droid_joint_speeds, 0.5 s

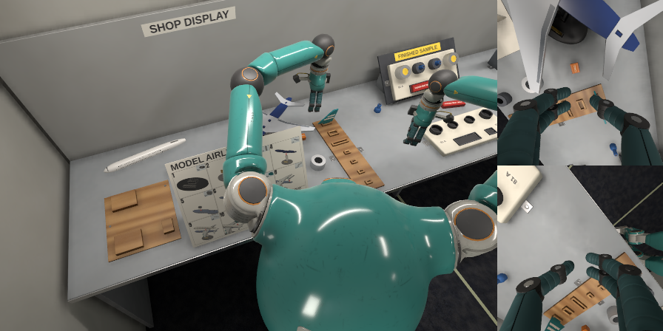R joints 117 70 -106 98 -69 73 54, 489 -252 135, 0 0 -100, -99 17 0, 17, tips 0 -17 145, 12 16 147, -12 17 146. L joints 111 40 -88 64 -71 87 53, 570 94 169, -2 -1 -100, 99 11 -2, 27, tips 0 23 145, 12 -22 146, -12 -21 146. Torso joints 471. Base. Camera -313 147 930, 59 14 -80, 19 -98 -3

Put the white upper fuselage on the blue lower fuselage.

[0.00, 0.00, 0.00, 0.00, 0.00, 0.00, 0.00, 0.87, 0.000, 0.000, 0.000, 0.000, 0.000, 0.000, 0.000, 0.000, 0.000, 0.00, 0.00, 0.00, 0.00, 0.00, 0.00, 0.00, 0.02, 0.000, 0.100, 0.002, 0.000, -0.104, 0.000, 0.000, -0.098, 0.003, 0.000, 0.000, 0.000, 0.000]
